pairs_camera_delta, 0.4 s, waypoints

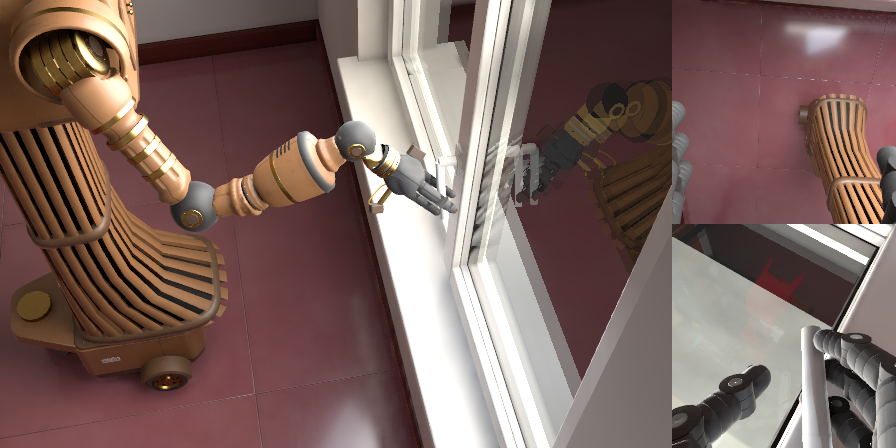R 215 -39 1699, 77 49 41, -29 -30 91, 34, tips 0 -19 145, 23 29 149, 0 33 149, -23 18 147. L -211 -746 2023, 3 59 81, 17 79 -58, 126, tips 0 76 145, 23 -74 147, 0 -74 147, -23 -74 147. Camera 2415, -3 -59 -81

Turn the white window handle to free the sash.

R: position x=+4 y=+4 z=-40 rotation rx=-19.6 ry=+4.4 rz=-2.1 grip=-34 thumb thumb_x=+0 thumb_y=-1 thumb_z=+0 index index_x=+0 index_y=-39 index_z=-15 middle middle_x=+0 middle_y=-48 middle_z=-20 ring ring_x=+0 ring_y=-3 ring_z=+0 | L: position x=-2 y=+2 z=-3 rotation rx=+0.1 ry=+0.0 rz=-0.1
